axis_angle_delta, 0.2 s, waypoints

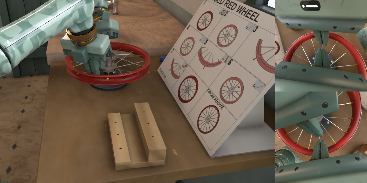R 540 132 75, 3 35 -94, 100 -8 1, 2. L 543 169 81, 19 -44 -88, -95 13 -27, 0. Base. Camera 806 -490 406, -19 84 -50, 97 24 3

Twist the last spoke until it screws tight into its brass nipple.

right position: 0.0 -0.2 0.0; rotation: -0.89 0.33 -0.30 0.2; gripper: 0.0
left position: 0.1 -0.1 -0.2; rotation: -0.09 -0.97 -0.21 13.9
base: 0.0 0.0 0.0
